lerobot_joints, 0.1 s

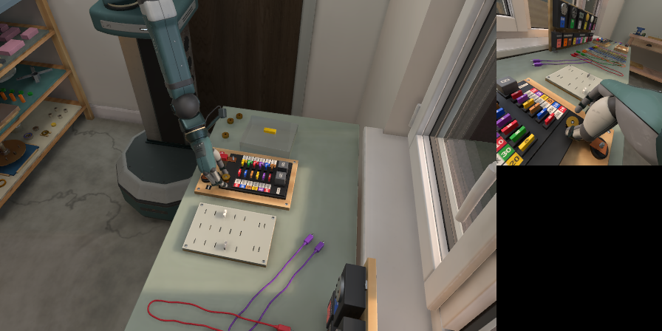R joints -41 66 91 -22 42, 531 449 743, -8 46 -88, 99 15 -1, 20, tips 12 19 125, 15 65 125, 6 43 74. Torso joints 645. Base. Camera 1184 658 1533, -67 -14 -73, -20 98 -1
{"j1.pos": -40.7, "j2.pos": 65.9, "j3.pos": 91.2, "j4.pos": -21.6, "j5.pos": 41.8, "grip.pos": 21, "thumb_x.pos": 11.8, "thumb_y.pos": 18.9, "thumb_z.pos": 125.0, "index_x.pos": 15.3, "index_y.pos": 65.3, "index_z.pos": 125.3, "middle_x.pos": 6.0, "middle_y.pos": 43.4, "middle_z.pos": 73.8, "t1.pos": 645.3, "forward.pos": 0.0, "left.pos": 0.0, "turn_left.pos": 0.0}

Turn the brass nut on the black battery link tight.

{"j1.pos": -41.8, "j2.pos": 66.1, "j3.pos": 90.2, "j4.pos": -21.4, "j5.pos": 41.8, "grip.pos": 12, "thumb_x.pos": 15.8, "thumb_y.pos": 28.9, "thumb_z.pos": 124.0, "index_x.pos": 15.3, "index_y.pos": 66.3, "index_z.pos": 125.3, "middle_x.pos": 5.8, "middle_y.pos": 43.5, "middle_z.pos": 73.1, "t1.pos": 645.3, "forward.pos": -0.1, "left.pos": 0.0, "turn_left.pos": 0.0}
